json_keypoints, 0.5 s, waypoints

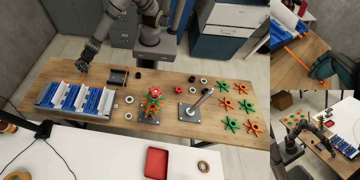R 371 -369 24, 9 1 -100, -9 -100 -2, 0, tips 12 23 105, 17 35 99, 4 37 98. Base. Camera 818 16 652, -50 -8 -86, -15 99 0
{"arm": {"points": [360.2, -370.5, 143.8, 371.7, -359.3, 24.5, 369.9, -379.7, 24.1], "thumb": [12.1, 22.9, 105.5], "index": [16.6, 35.2, 99.4], "middle": [4.1, 36.8, 98.1]}, "base": [0.0, 0.0, 0.000]}

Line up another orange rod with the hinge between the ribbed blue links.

{"arm": {"points": [371.4, -371.9, 141.1, 385.8, -360.8, 22.1, 384.0, -380.7, 21.7], "thumb": [14.8, 35.1, 102.7], "index": [16.6, 26.9, 94.2], "middle": [4.2, 36.3, 97.3]}, "base": [-0.1, 0.0, 0.000]}
